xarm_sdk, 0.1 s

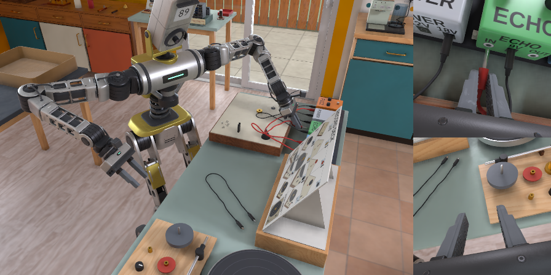R 400 -331 180, 66 39 -64, 50 -86 0, 41. L 368 500 48, 47 29 -83, 52 -85 0, 13. Base. Camera 1224 -653 948, -66 48 -58, 59 81 -1
right.set_servo_cartesian([400.3, -331.4, 179.6, -179.8, -50.3, 30.1])
right.set_gripper_position(318)
left.set_servo_cartesian([368.2, 500.1, 48.3, -180.0, -33.5, 31.5])
left.set_gripper_position(97)
base.move(0.0, 0.0, 0.0)

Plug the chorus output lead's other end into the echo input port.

right.set_servo_cartesian([400.3, -331.4, 179.7, -179.9, -50.3, 30.1])
left.set_servo_cartesian([369.5, 500.8, 48.3, -180.0, -33.5, 31.6])
left.set_gripper_position(0)
